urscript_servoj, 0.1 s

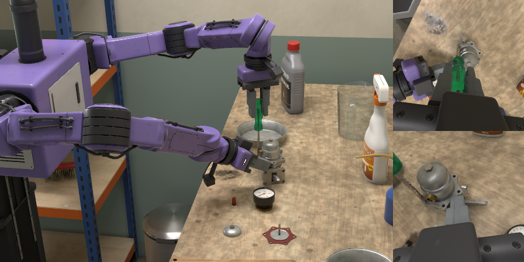R joints 104 18 57 93 20 27 -98, 614 71 64, 63 56 -53, 67 -74 1, 0. L joints 95 23 102 68 -42 -132 -149, 593 124 192, 1 0 -100, 89 45 0, 23. Torso joints 766. Camera 789 -1416 878, -21 88 -43, 98 21 -4
servoj([1.8067, 0.3060, 0.9888, 1.6285, 0.3566, 0.4678, -1.7027]) # right
rq_move(255) # right
servoj([1.6629, 0.4056, 1.7826, 1.1905, -0.7374, -2.3082, -2.6032]) # left
rq_move(194) # left
set_torso([0.766])

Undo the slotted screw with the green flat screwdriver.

servoj([1.8032, 0.2896, 0.9754, 1.6099, 0.3809, 0.4549, -1.7064]) # right
servoj([1.6550, 0.4168, 1.7856, 1.1970, -0.7434, -2.3073, -2.6094]) # left
rq_move(255) # left
